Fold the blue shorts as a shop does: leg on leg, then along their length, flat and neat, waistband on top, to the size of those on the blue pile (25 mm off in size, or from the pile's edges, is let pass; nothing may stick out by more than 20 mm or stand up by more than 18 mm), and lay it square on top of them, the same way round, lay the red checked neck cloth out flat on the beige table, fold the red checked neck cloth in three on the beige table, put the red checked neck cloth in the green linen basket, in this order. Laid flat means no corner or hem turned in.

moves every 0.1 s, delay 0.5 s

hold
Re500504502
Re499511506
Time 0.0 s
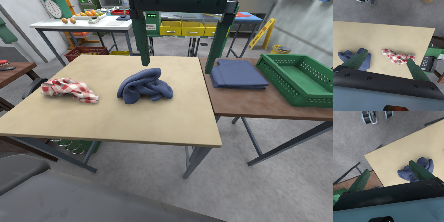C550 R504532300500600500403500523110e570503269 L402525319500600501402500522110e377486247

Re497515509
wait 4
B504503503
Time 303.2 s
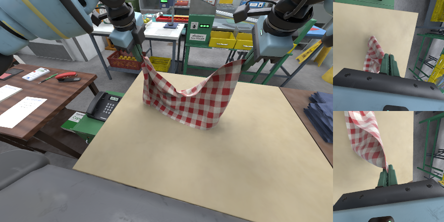C550 R566549334509591541518459589003e612526259 L474551357511591540535459584003e403523302

hold
hold
hold
hold
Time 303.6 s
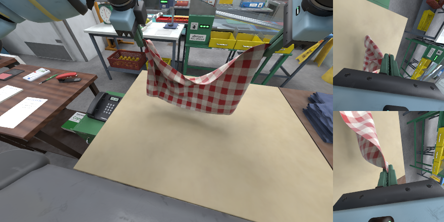C550 R574540334511586549520449584003e615524256 L477540357511586549520450584003e404519302

hold
hold
hold
hold
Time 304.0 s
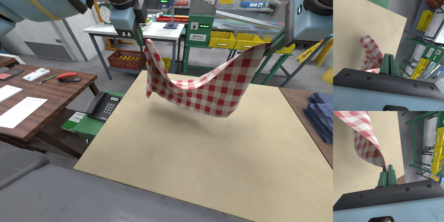C550 R574540334511586549520449584003e615524255 L477540357511586549520450584003e404519302

hold
hold
hold
hold
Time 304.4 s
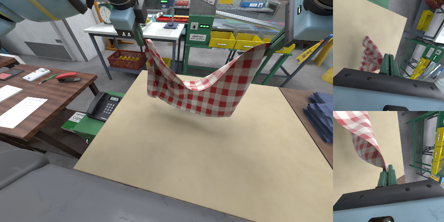C550 R574540334511586549520449584003e615524255 L477540357511587549520450584003e404519302

hold
hold
hold
hold
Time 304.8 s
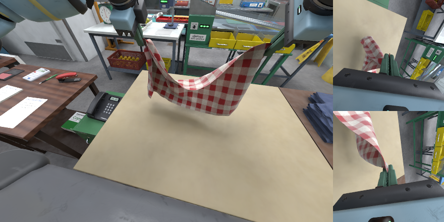C550 R574540334511586549520450584003e615524255 L477540357511587549520450584003e404519302

hold
hold
hold
hold
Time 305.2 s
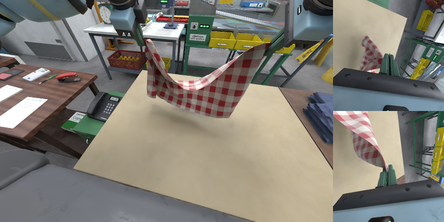C550 R574540334511586549520450584003e615524255 L477540357511587549520450584003e404519302

hold
hold
hold
hold
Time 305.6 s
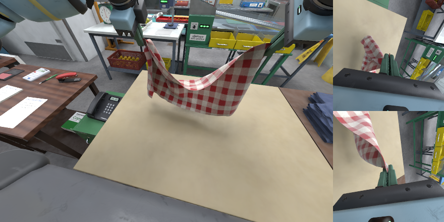C550 R574540334511586549520450584003e615524255 L477540357511587549520450584003e404519302

hold
hold
hold
hold
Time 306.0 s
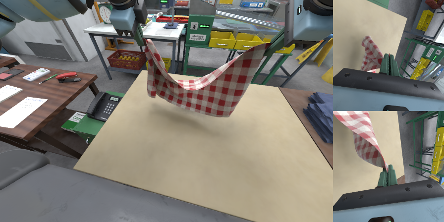C550 R574540334511586549520450584003e615524255 L477540357511587549520450584003e404519302

hold
hold
hold
hold
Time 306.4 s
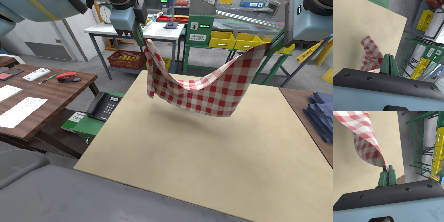C550 R574540334511586549520450584003e615524255 L477540357511587549520450584003e404519302

hold
hold
hold
hold
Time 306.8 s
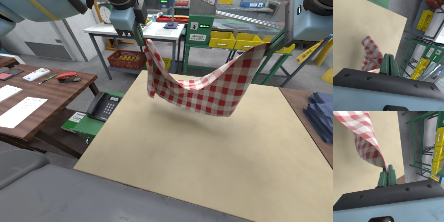C550 R574540334511586549520450584003e615524255 L477540357511587549520450584003e404519302

hold
hold
hold
hold
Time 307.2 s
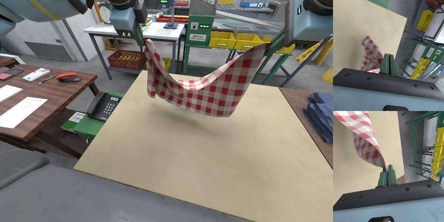C550 R574540334511586549520450584003e615524255 L477540357511587549520450584003e404519302

hold
hold
hold
hold
hold
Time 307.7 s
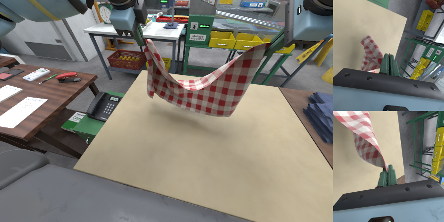C550 R574540334511586549520450584003e615524255 L477540357511587549520450584003e404519302

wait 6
R504500496497500501500 L495500498497499501500
R508500492493500501500 L490500496493499501500
R509499490492500501500 L487499495492499501500
R508499490492500502500 L488499494492500502500
R508499490492500502500 L488499494492500502500
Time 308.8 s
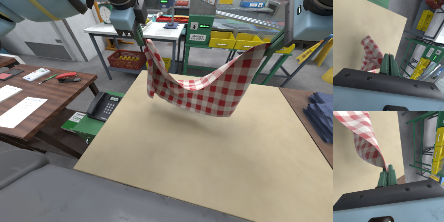C550 R574540334511586549520450584003e615524255 L477540357511587549520450584003e404519302

R508499491492500501500 L489499495493500502500
R505499494495500501500 L493499497495500501500
R501500498
R500500499500500500500
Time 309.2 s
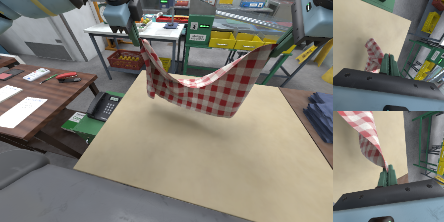C550 R578540330509591540521459589003e616523255 L472540355509591539520459589003e404518301

L500500500
hold
hold
hold
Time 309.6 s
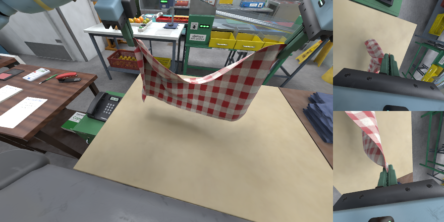C550 R580539328507594533522466592003e616523254 L469540353508594533521466592003e404518301

hold
hold
hold
hold
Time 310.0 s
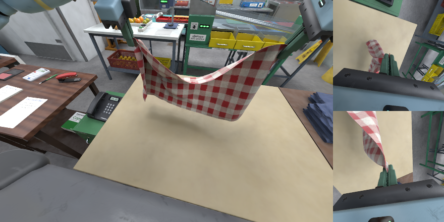C550 R580539327508594533521466592003e616523254 L469540353508594533521466592003e403518301

hold
hold
hold
hold
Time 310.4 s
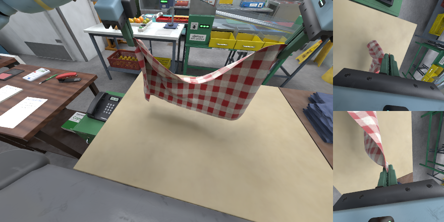C550 R580539327508594533521466592003e616523254 L469540353508594533521466592003e403518301

hold
hold
hold
hold
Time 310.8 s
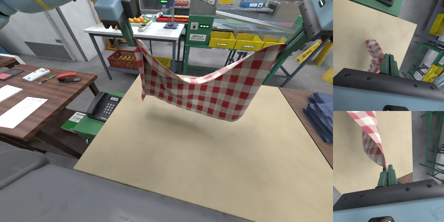C550 R580539327508594533521466592003e616523254 L469540353508594533521466592003e403518301

hold
hold
hold
hold
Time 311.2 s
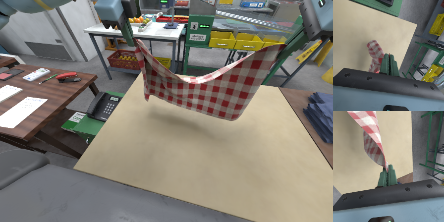C550 R580539327508594533521466592003e616523254 L469540353508594533521466592003e403518301

hold
hold
hold
hold
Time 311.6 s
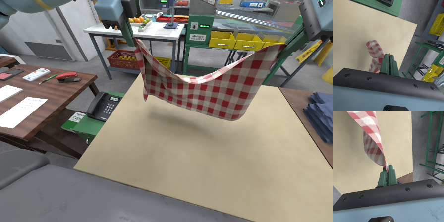C550 R580539327508594533521466592003e616523254 L469540353508594533521466592003e403518301

hold
hold
hold
hold
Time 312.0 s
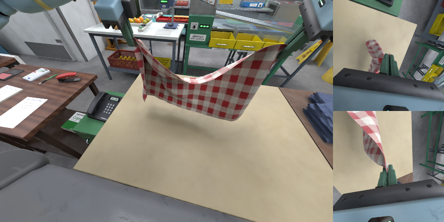C550 R580539327508594533521466592003e616523254 L469540353508594533521466592003e403518301

hold
hold
hold
hold
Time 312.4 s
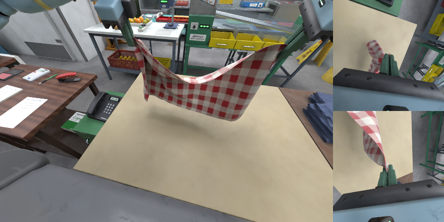C550 R580539327508594533521466592003e616523254 L469540353508594533521466592003e403518301

hold
hold
hold
hold
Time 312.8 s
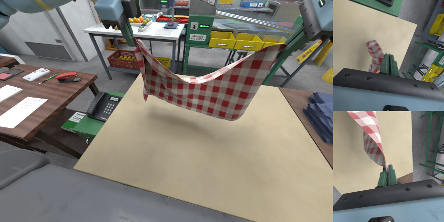C550 R580539327508594533521466592003e616523254 L469540353508594533521466592003e403518301

hold
hold
hold
hold
